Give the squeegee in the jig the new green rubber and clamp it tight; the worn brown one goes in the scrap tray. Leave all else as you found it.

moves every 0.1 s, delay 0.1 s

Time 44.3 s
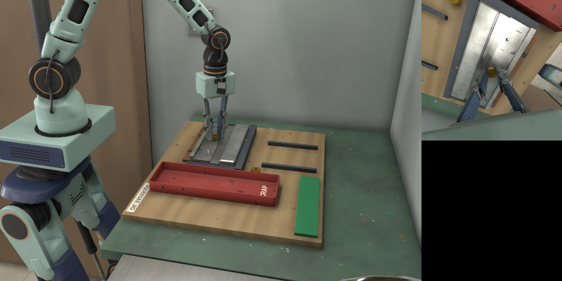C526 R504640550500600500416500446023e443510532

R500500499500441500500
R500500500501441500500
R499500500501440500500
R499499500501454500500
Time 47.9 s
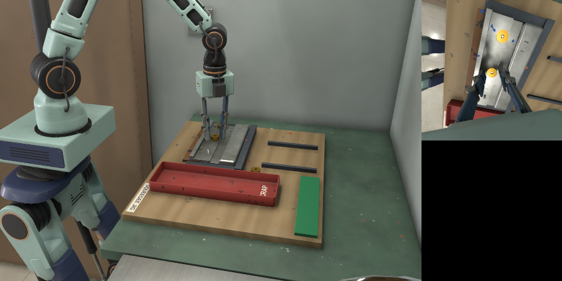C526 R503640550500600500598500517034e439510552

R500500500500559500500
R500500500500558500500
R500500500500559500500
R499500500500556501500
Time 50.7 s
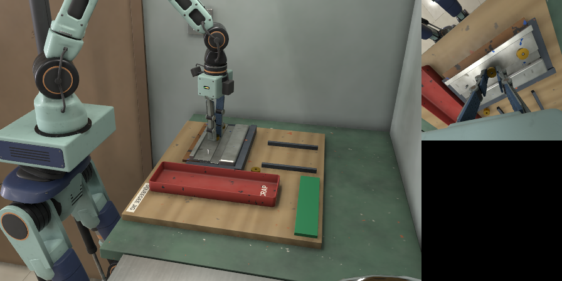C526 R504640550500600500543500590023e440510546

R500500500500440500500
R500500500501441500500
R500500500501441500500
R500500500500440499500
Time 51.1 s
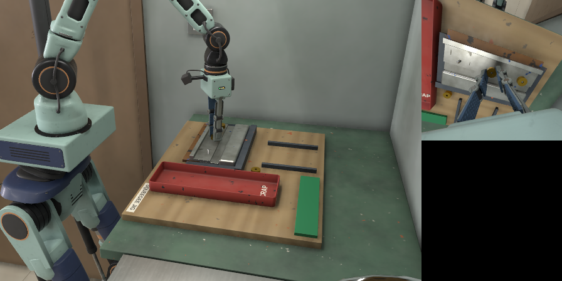C526 R504640550500600500457500590023e441509541

R500500500500440499500
R500500499501441500500
R500500499500441500500
R500500499500440500500e502501491
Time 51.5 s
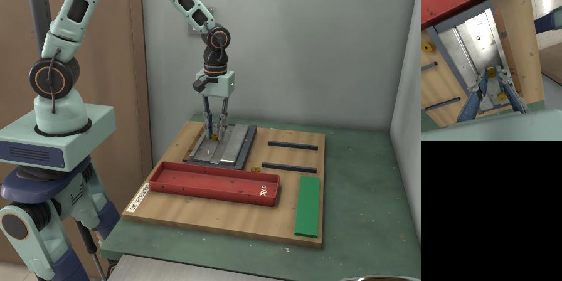C526 R504640551500600500402500522023e442510535

R500500499500440500500
R500500499500441499500
R500500499501441499500
R501500499501440499500
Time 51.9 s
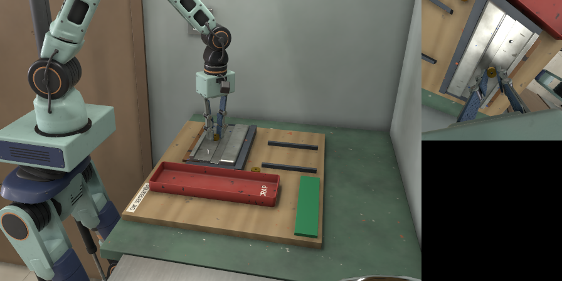C526 R504640550500600499422499437023e443510530

R501500499500440499500
R501500499500440499500
R501500500501445500500e504505480
R501500500501465500500
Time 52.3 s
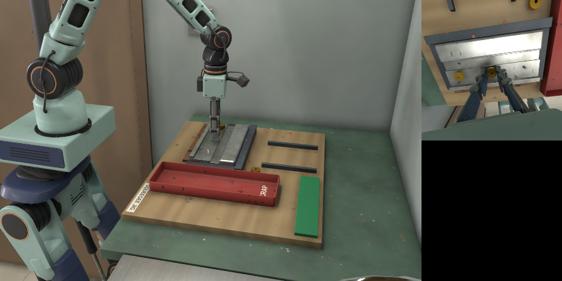C526 R504640550500600499501499400023e445511523

hold
hold
hold
R501500500501500499511
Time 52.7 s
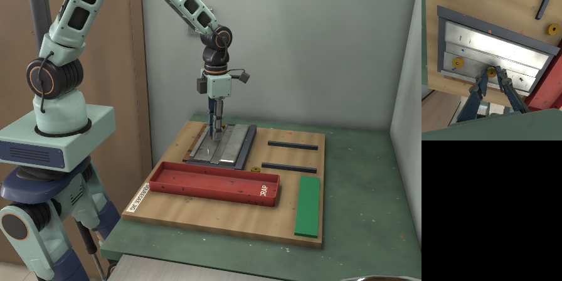C526 R504640550500600499531500405023e445513520

hold
R500500500500501500500
hold
R500500500500514500500
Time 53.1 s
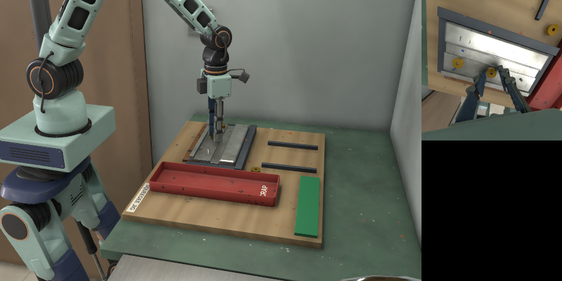C526 R504640550500600500531500405034e445512520

R500500500500537500500
R500500500500553500500
R500501501500559501500
R499500500500559501500
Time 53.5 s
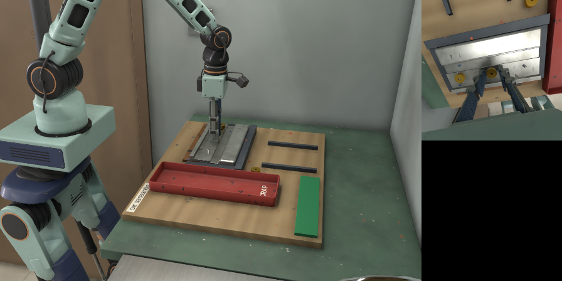C526 R504640550500600500473500404034e444511524

R500500500500560500500
R500500500500560500500
R500500500500560500500
R500500500500560501500
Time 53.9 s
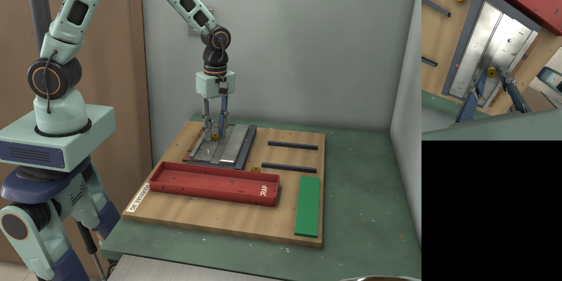C526 R504640550500600500408500461034e443510530

R499500500500559501500
R500500500499558501500
R500500500499560501500
R500500500500560500500
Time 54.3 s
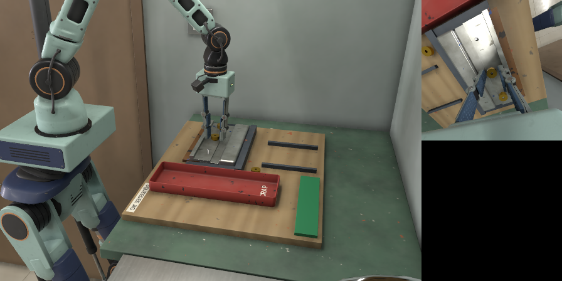C526 R504640550500600500412500547034e442510535

R500500500500560500500
R500500500500559500500
R500500500500559500500
R500500500500559500500
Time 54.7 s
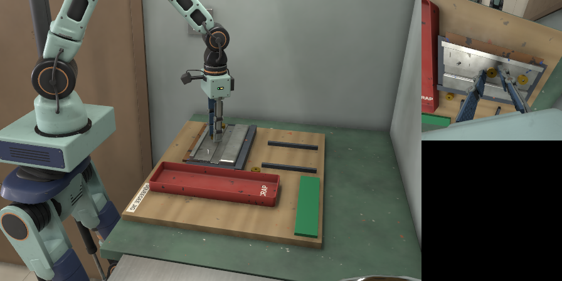C526 R504640550500600500483500599034e441509540

R500500500500559501500
R500500500500560501500
R500500500500560500500
R499500500500559500500
